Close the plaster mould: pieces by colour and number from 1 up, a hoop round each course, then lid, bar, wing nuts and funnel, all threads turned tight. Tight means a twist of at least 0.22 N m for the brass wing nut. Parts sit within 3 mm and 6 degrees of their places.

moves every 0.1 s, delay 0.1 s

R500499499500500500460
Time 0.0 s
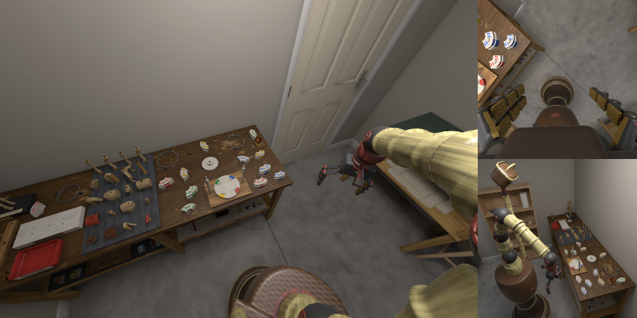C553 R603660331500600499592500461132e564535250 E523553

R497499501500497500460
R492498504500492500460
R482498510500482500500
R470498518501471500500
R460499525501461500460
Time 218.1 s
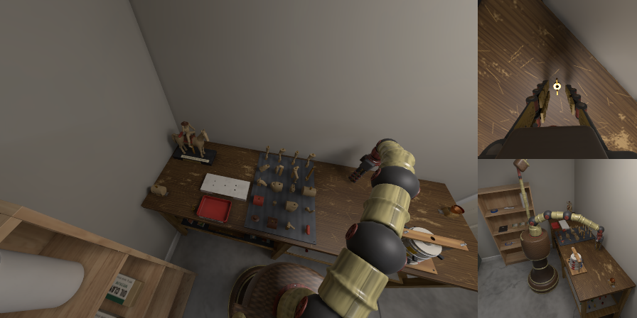C552 R681729386499600500585501552036e620617312 E516552

R498508499500500500471
R499502499
hold
hold
hold
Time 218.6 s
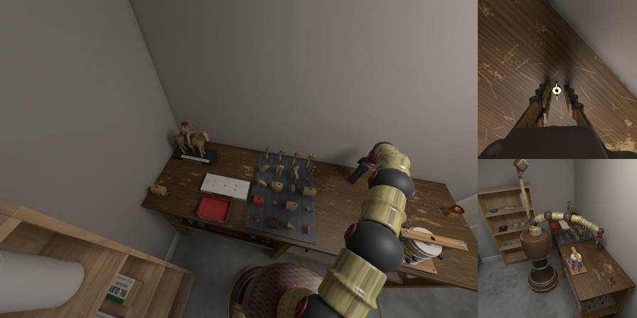C552 R681734386499600500585501552024e620621312 E516552

hold
hold
hold
R498494498
R498487498
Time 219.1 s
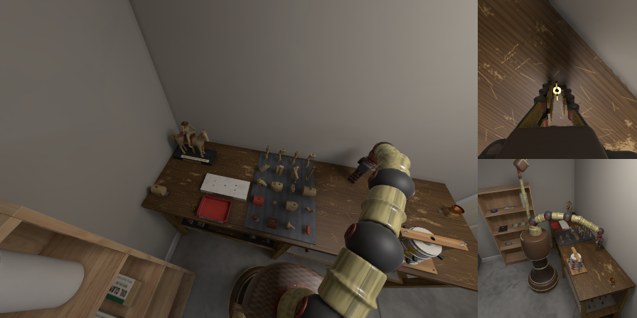C552 R681734386499600500585501552015e620621312 E516552

R498474492
R497459482
R495448469
R494442459500500500500
R493443452
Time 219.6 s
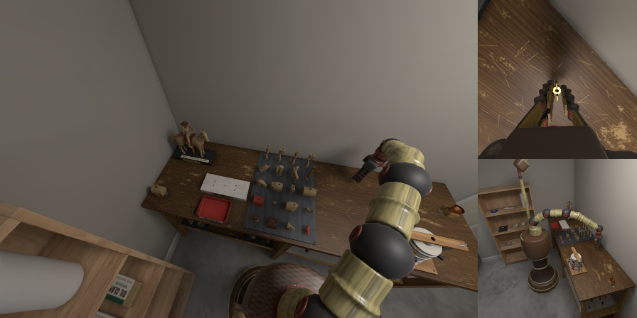C552 R680720380500600500585500552015e618604307 E516552

R493445449
R493447448
R493447448
R493448446
R493452442
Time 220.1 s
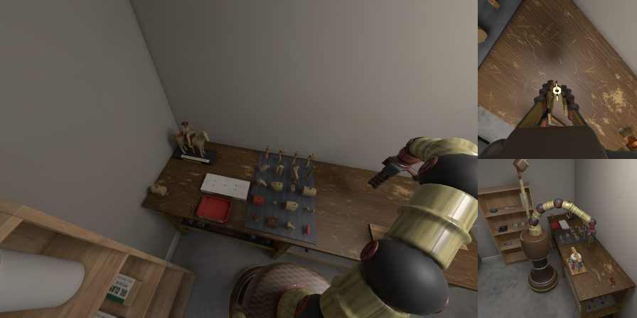C552 R678693356500600501585499552015e611574289 E516552

R492462438
R492473434
R491486432
R492493431
R492498435
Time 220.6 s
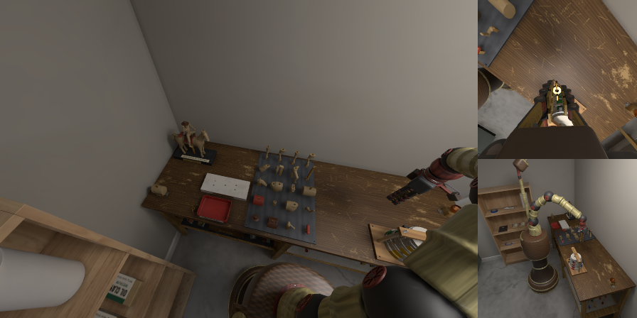C552 R675677326500600501585499552015e602555269 E516552

R493498441
R494499454
R495499470
R497499484
hold
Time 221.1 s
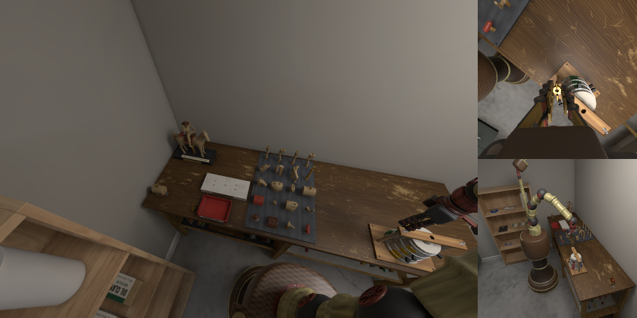C552 R672677301499600501585500552015e597549257 E516552

hold
hold
hold
hold
hold
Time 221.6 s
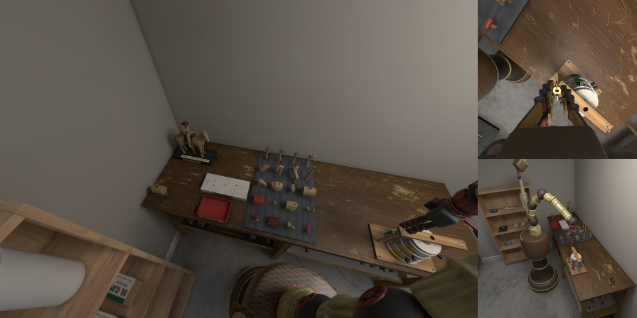C552 R672677299499600500585501552015e596549256 E516552

hold
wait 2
R502501497
R506504496
R509506495500500499500
R510507496
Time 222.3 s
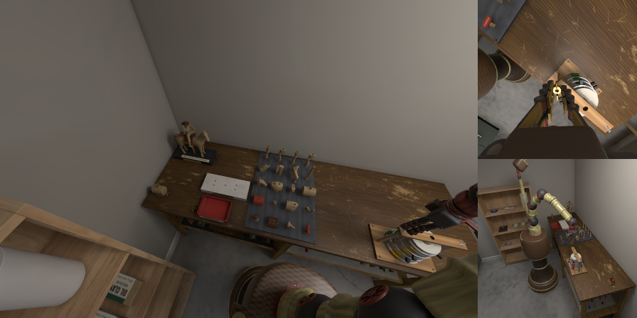C552 R674679299499600500585501552015e598549256 E516552

R506507497
R501507498
R498506499
R498505499
R499502499
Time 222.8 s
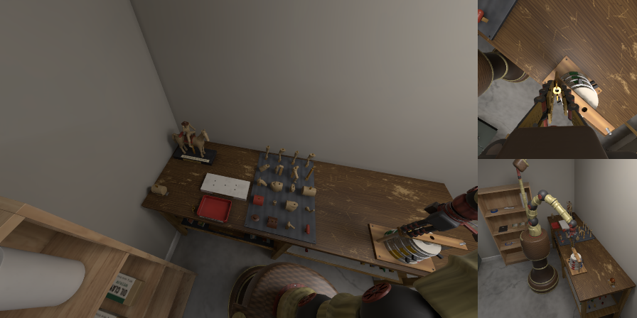C552 R676683298500600500585500552015e600551257 E516552

R499500499
hold
hold
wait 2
R499501499
R499503499
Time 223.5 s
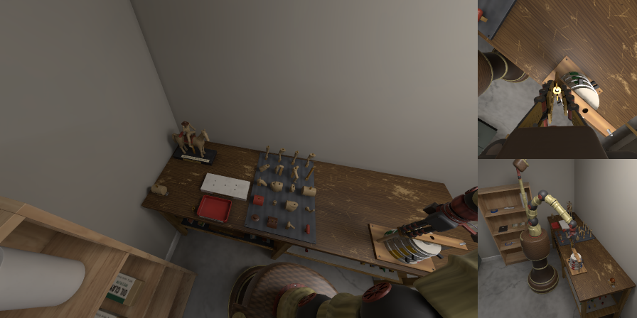C552 R676684298500600500585500552015e601552257 E516552

R499505499
R499504499500503500500
R499504499500519500500
R499504499500537500500
R498504499500548500500
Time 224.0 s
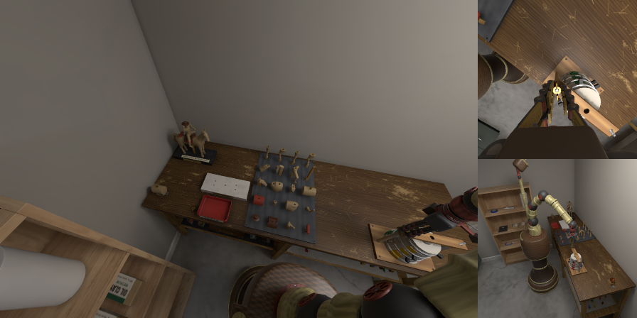C552 R676685298500600500590500544015e603552258 E516552

R498504499500551500500
R498504499500551500500
R498504500500551500500
R498504500500551500500
R498504500500551500500
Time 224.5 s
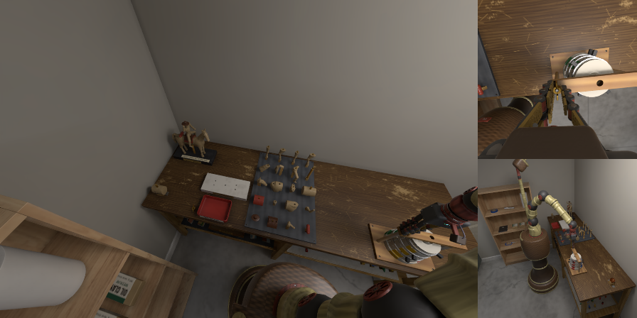C552 R676685298500600499596500471015e603553259 E516552

R498504500501551500500
R498503500501551500500
R498503500500551500500
R499503500500548500500
R499503500500532500500
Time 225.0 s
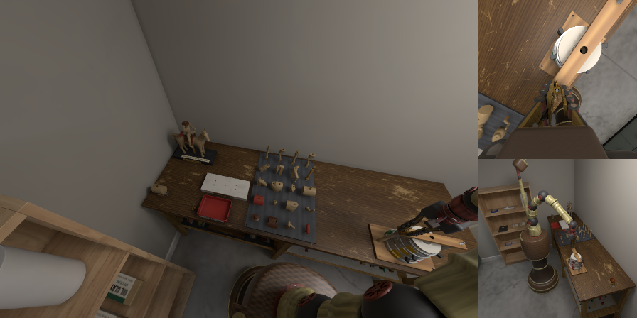C552 R676685298499600499531499405015e603553259 E516552

R499503500501514499500
hold
hold
R499501501500500500513
R499497500
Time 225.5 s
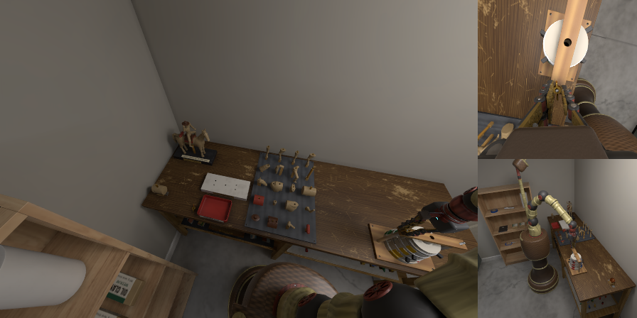C552 R676685298500600499503499400015e603553259 E516552

R499488500
R499479500
R499473500
R497475498501500499496
R497490487
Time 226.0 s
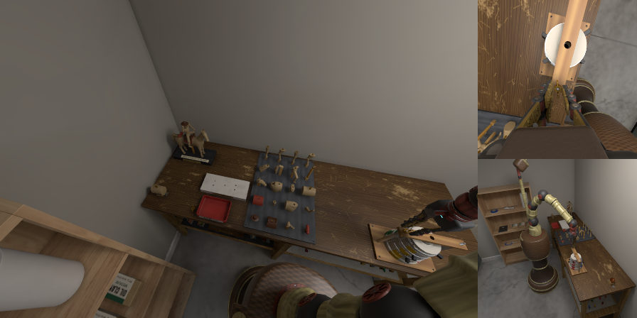C552 R675680298500600499503499400023e599550256 E516552

R500496479
R501499481
hold
hold
R497499501499500500482
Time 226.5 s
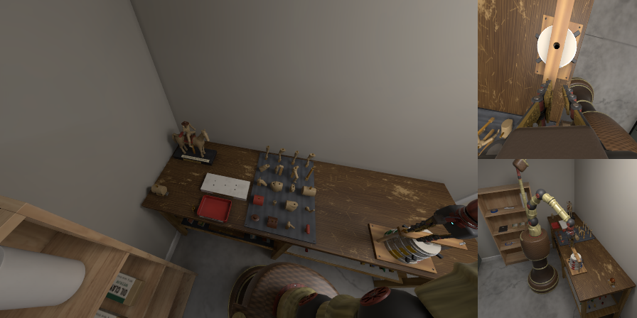C552 R676677292500600500503500400018e598549254 E516552

hold
hold
hold
R499499498
R499506499
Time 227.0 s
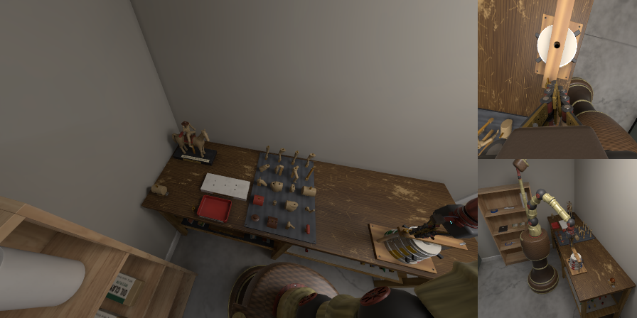C552 R676677292500600499503499400000e598549254 E516552

R499513499
R499516499
R499511499
R498505499
hold
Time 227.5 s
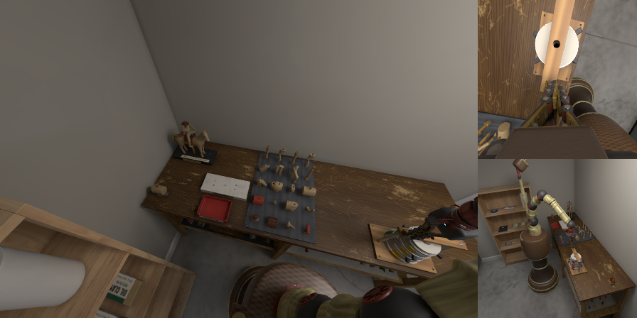C552 R676683292499600499503499400000e600551255 E516552

hold
hold
hold
R483499499
R470499501
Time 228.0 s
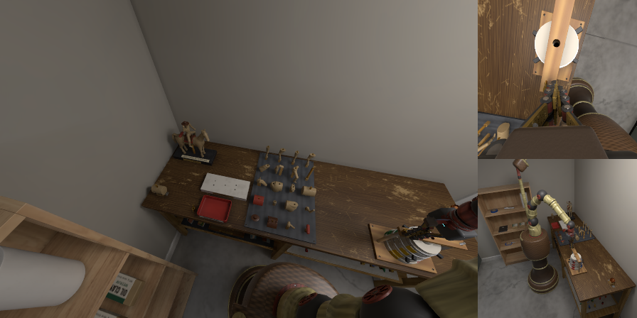C552 R676684292500600499503499400000e601551255 E516552

R472498512
R488497525
R507499531
R519500528
R527499516
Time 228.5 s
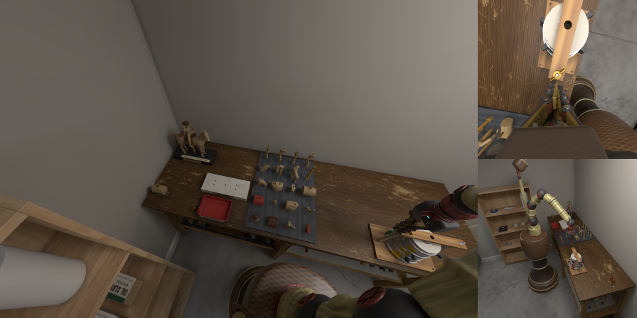C552 R669683300500600499503499400000e598550259 E516552

R531498504
R528498489
R524497479
R514498470
R503498468
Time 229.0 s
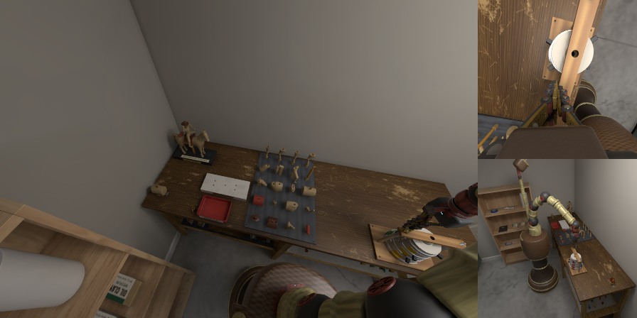C552 R682684300499600499503499400000e606555259 E516552

R484498477
R466498489
R457499498
R457499502
R472499513
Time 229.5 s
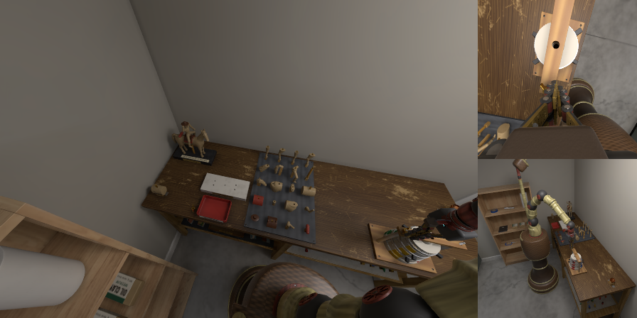C552 R674684292500600500503500400000e599550255 E516552

R490499525
R508500530
R519500528
R527499517
R530498505
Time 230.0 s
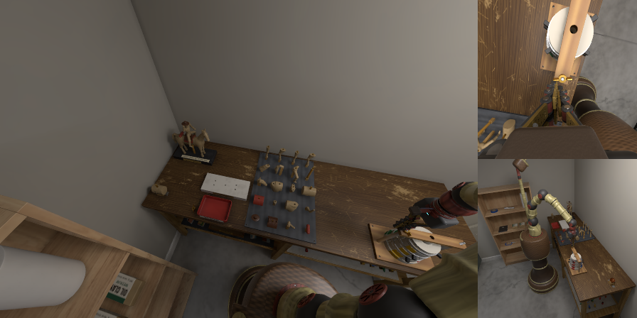C552 R670684301500600499503499400000e600551260 E516552

R528497490
R525497479
R515498470
R503499468
R483498478
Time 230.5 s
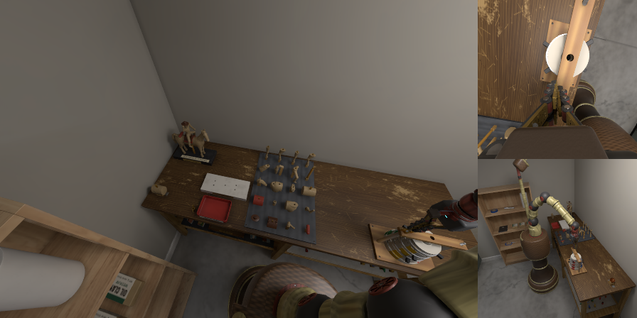C552 R684684297499600499503499400000e607555258 E516552

R466498489
R457498498
R457499502500500500500
R472499513
R490499525
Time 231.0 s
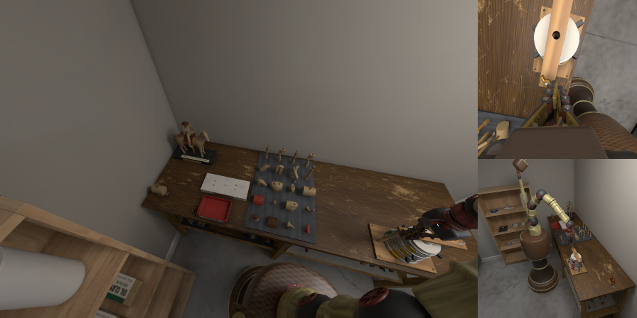C552 R670684292500600500503500400000e597549254 E516552

R508500530
R519500528
R527499517
R530498505
R528497489
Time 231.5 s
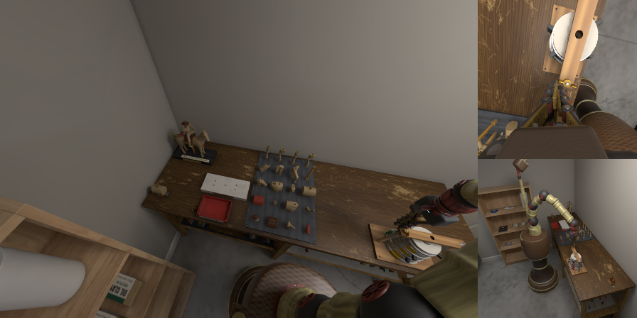C552 R674685304500600499503499400000e601553260 E516552

R525497479
R515498471
R503499468
R484498477
R466498488
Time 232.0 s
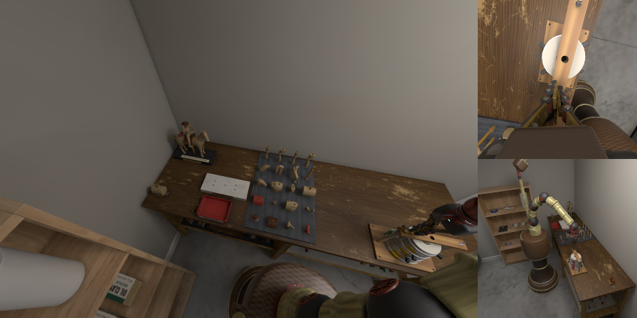C552 R684685294499600500503500400000e606554257 E516552

R456498498
R457499502
R473499514
R491500525
R508500530
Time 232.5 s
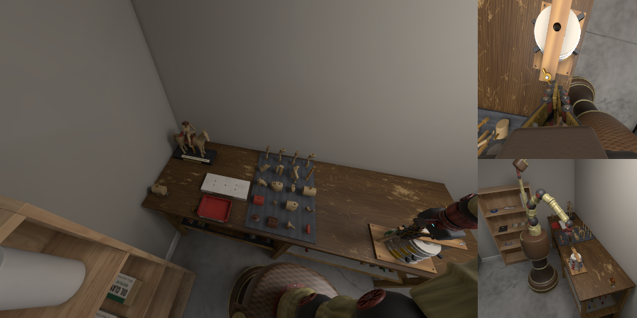C552 R668684294501600500503500400000e597549255 E516552

R518500528
R527498517
R528496506
R519486498
R507477497501498499535
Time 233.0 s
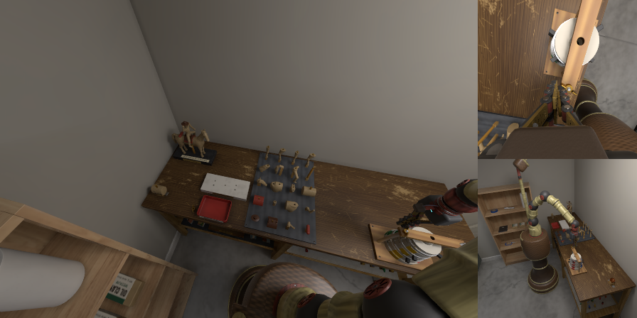C552 R677685304499600499503499400000e603554260 E516552

R496479493500490499500
R490489488500481500500
R490498485500475500500
R493500485500475500540
R495500490500484500539
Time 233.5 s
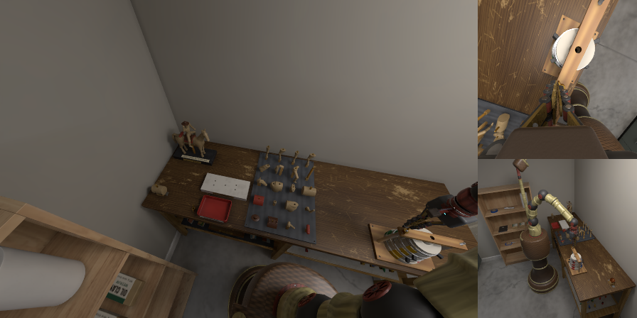C552 R677678301500600500520500402001e600551258 E516552

hold
R498498499500499500500
hold
hold
R498500499
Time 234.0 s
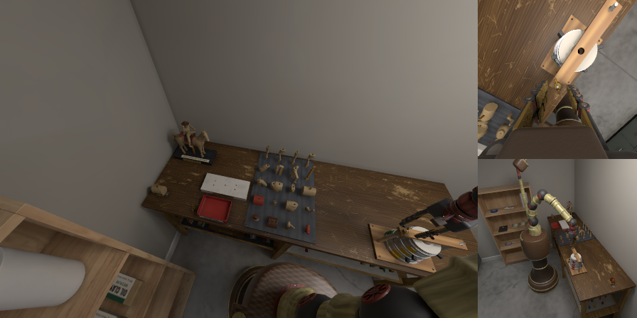C552 R676679298500600500538500408044e599550257 E516552

R499508499
R499517499
R499517499
R499511499
R498503499
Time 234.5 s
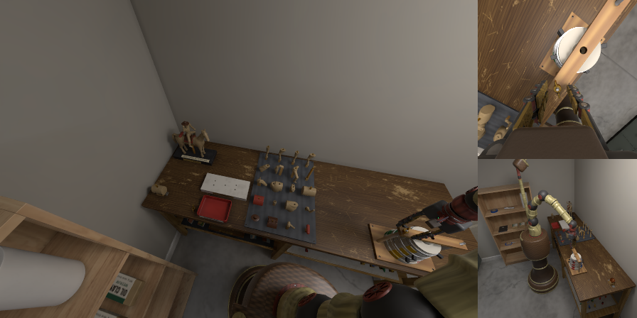C552 R676684298500600500538500408044e602552258 E516552

R498500499
hold
hold
R499498500500500500463
hold
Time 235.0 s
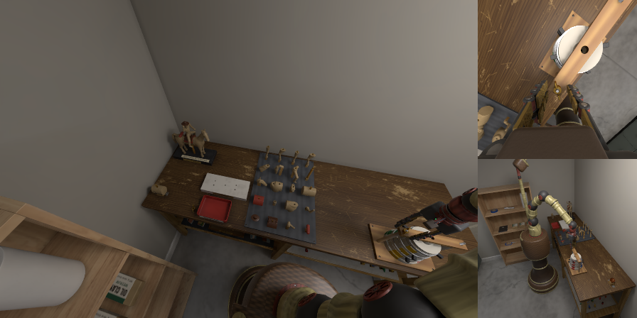C552 R676686298500600500538500408044e602553258 E516552

hold
hold
hold
hold
hold
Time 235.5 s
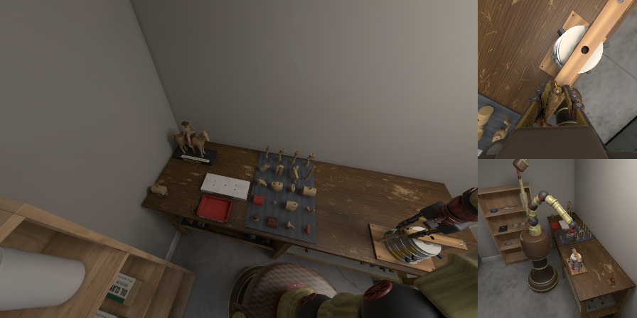C552 R676686298500600500538500408025e602553258 E516552

hold
hold
hold
hold
hold
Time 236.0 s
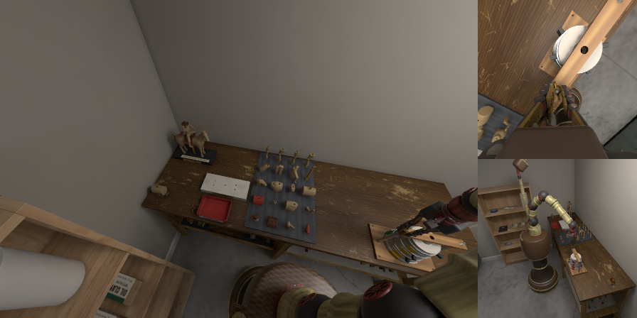C552 R676686298500600500538500408015e602553258 E516552

R498498500500503500500
R498498500500521500500
R498498500500541500500
R498498500500552500500
R498498500500554500500
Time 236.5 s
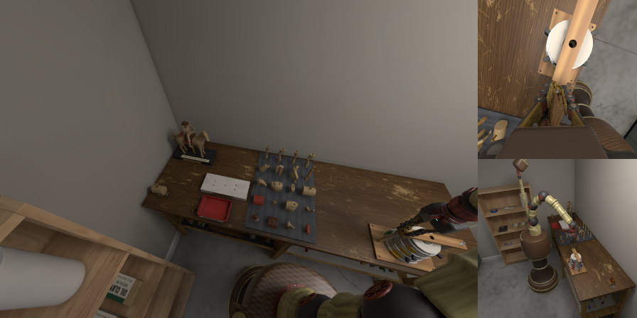C552 R676686298500600499503499400015e602553258 E516552

R498498500501555500500
R499498500501555500500
R499498500500555500500
R499498501500555500500
R499498501500556499500
